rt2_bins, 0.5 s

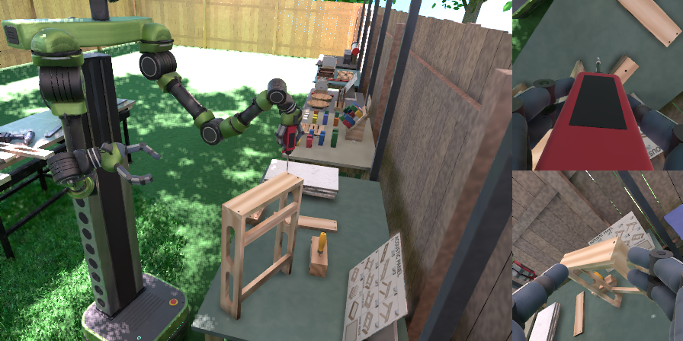R 480 -259 1397, 89 41 -20, 22 -77 -60, 54, tips 0 -36 145, 12 35 146, -12 35 146. L 687 305 1329, 1 3 -100, 63 77 3, 35, tips 0 25 143, 12 -26 146, -12 -26 146. Base. Camera 1154 -918 1867, -40 79 -46, 88 47 6

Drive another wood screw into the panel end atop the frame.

0 128 128 128 128 128 128 144 128 128 128 128 128 128 128 128 128 173 77 192 123 130 128 215 128 128 128 128 128 128 128 128 128 128 128 128
